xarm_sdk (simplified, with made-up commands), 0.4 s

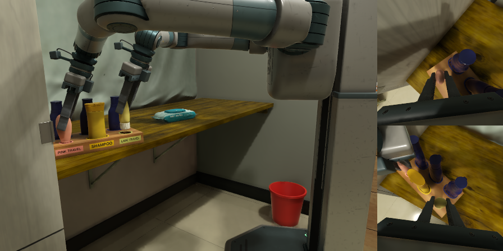R 621 103 874, 41 -4 -91, -10 -100 0, 36. L 755 249 844, 34 14 -93, 35 -94 -1, 28. Base. Camera 205 998 1025, 20 -96 -22, -98 -20 -1
right.set_servo_cartesian([621.4, 103.3, 873.6, 180.0, -24.5, -5.5])
right.set_gripper_position(236)
left.set_servo_cartesian([754.6, 249.2, 843.7, -179.5, -21.7, 20.5])
left.set_gripper_position(185)
base.move(0.0, 0.0, 0.0)

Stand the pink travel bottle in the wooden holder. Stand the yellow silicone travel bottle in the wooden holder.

right.set_servo_cartesian([621.6, 101.0, 873.2, 180.1, -24.6, -5.5])
right.set_gripper_position(233)
left.set_servo_cartesian([754.6, 249.4, 843.8, -179.4, -21.7, 20.4])
left.set_gripper_position(180)
base.move(0.0, 0.1, 0.0)
